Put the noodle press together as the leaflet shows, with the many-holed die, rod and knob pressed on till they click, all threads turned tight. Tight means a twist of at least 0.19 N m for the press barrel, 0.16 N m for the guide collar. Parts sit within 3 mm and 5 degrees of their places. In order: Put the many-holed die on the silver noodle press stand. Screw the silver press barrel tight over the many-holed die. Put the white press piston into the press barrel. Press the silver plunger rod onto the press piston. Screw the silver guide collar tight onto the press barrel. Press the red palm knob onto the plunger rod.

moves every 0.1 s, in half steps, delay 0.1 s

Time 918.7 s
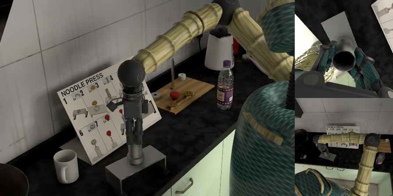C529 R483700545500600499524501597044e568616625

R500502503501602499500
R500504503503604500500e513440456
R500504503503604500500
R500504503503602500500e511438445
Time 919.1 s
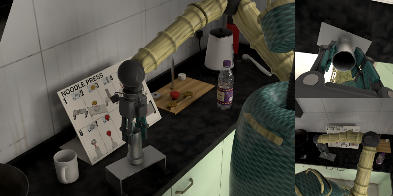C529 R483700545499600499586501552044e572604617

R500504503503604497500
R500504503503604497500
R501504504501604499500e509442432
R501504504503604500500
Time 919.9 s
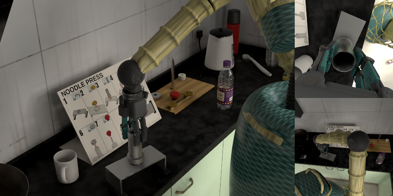C529 R483700544500600499551499414044e577580586

R501504504503604500500e506460402
R501504504504604499500
R501504504504604499500
R501504504504602499500
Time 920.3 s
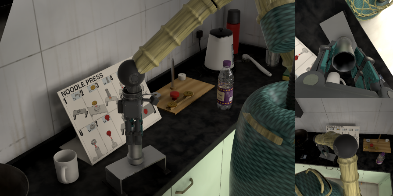C529 R483700544499600498474498403044e578572566

R501504504504602499500e496482398
R501504504506598497500e495492432
R501504504504592496500e493498462
R501504504503590497500e495500483
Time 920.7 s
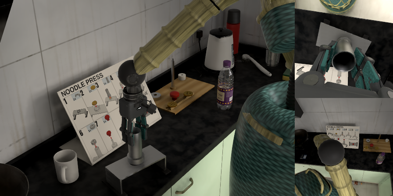C529 R483700544499600499415499447044e578569553

R501504504503588497500e496500493
R501504504503588497500e494502500
R501504504501590499500e496502501
R501504504501584499500e496502499
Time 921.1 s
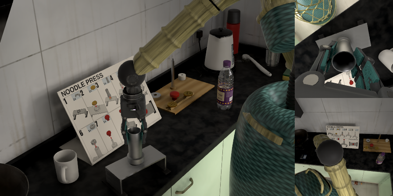C529 R483700544499600499401499512044e578569553

R501504504501562499500e496502490
R501504504501540499500e497502491
R501504504501532499500e496502501
R501504504501530499500e496504507
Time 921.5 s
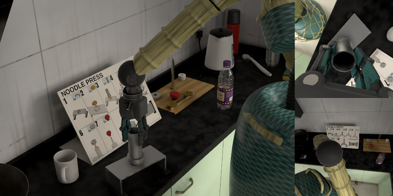C529 R483700544499600500412499548044e578569552

R501504504501530499500e496504507
R501504504501530499500
R501504504501534499500e496502493
R501504504501546499500e494504511
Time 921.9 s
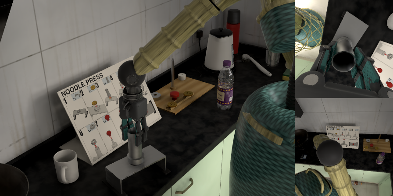C529 R483700544499600500426500568044e578569552

R501504504500552500500e496504513
R501504504500544500500
R500504506501530499500e495500483
R500504506501514499500
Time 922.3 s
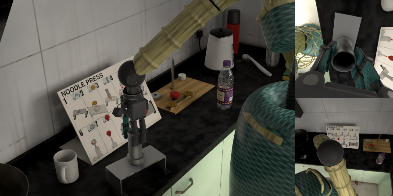C529 R483700544499600500452500588044e578569552

hold
hold
R500498500500500500500
hold
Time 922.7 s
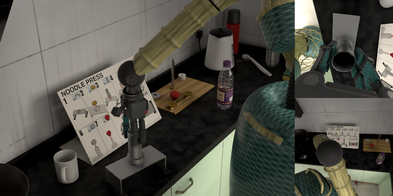C529 R483700544499600500454500589044e578569552

hold
hold
R500498500500500500500
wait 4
R500502503500498500510
R501504504501490499500
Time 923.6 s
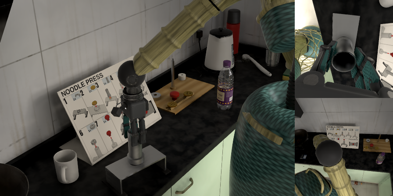C529 R483700544499600500454500589045e578569551

R501506504501454499500
R500502500499418499500e499516585
R501500501499402499500
R500500500500398500500e496526602
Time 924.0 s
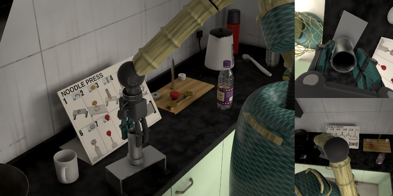C529 R483701545500600500415500553054e577572566

R500500497500398500500
R499500499500398500500e494538595
R500500500499400499500
R500500500499400499500e492546586
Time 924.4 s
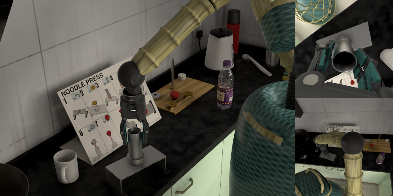C529 R483701545500600500402500478054e576580587

R500500497500398500500e490550585
R500500497500398500500
R500500500500398500500e488556573
R499500499499400499500
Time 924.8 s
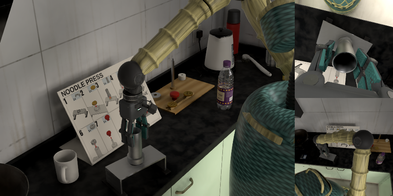C529 R483701545500600500447500415054e574592604

R499502499499400499500e485560562
R499500499500398500500e486560558
R501500499500398500500e487560552
R501500499500398500500
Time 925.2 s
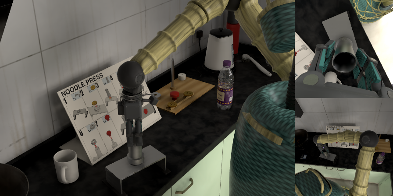C529 R483701545500600500522500402054e571605617

R500500500500398500500e485558542
R500500497500400500500e484560541
R499500499500400500500e484558535
R500500500500398500500
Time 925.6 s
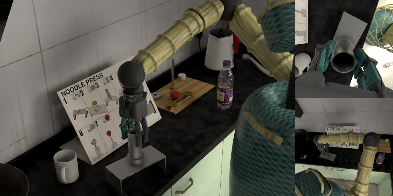C529 R483701545500600500584500446054e568618626

R501500499501398499500e487552527
R501500499501398499500
R500500500500400500500e486554522
R499500499499402499500
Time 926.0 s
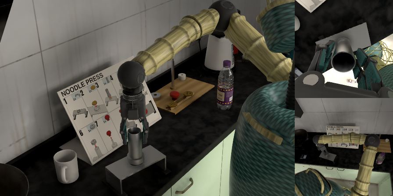C529 R483700545500600500598500521054e565629632

R500500500500420500500e488542514
R499500499500442500460
R500500500500470500460
R500500500500498500460
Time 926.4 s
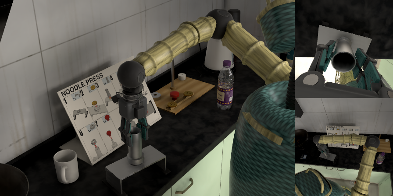C529 R483700545500600500579500562045e563635634

R501500499500542500490e506482494
R501500499500582500490
R501502499500598500490e512454483
R500502500500602500500e512454480
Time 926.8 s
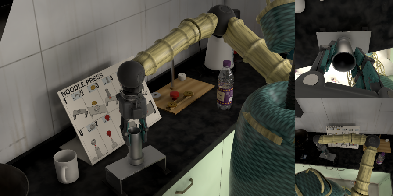C529 R483700545500600500599500516045e565628631

R500502500500602500500e512450478
R500502500501602499500e512446472
R500502500501602499500e512444469
R500502500501602499500e512446466
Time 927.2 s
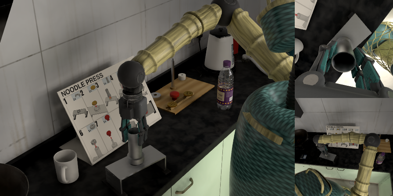C529 R483701545500600499581500442045e568617626

R501502501501602499500
R501502501501602499500e513442459
R500502500503600500500e510446456
R501502501503600500500
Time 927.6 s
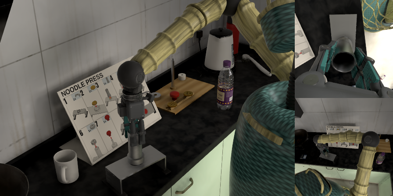C529 R483701545500600499517499401045e571605617

R501502501503602500500e512438444
R501502501503602500500
R500502503503602500500e509440432
R500504503504602499500
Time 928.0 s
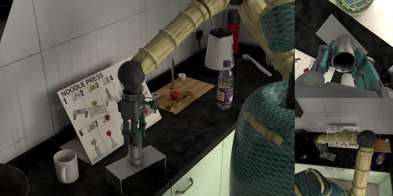C529 R483701545499600499443498418045e574592605

R500504503503600497500e508444419
R500504503503602497500e508448417
R500504503504602499500
R501504504504602499500e504452404
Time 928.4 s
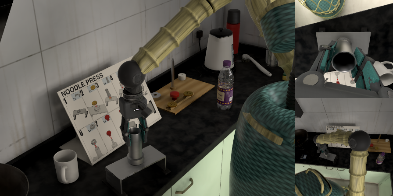C529 R483701544499600498402499482045e576580588

R501504504503602497500
R501504504503602497500e500464402
R501504504503600497500
R501504504503598497500
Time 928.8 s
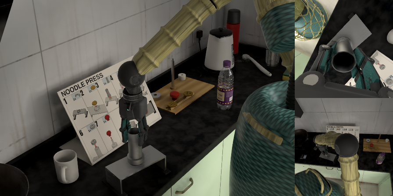C529 R483701544500600499417500556045e577573568

R501502504504584499500e500482411
R501502504503564500500
R501502504503534500500
R501502504503510500500
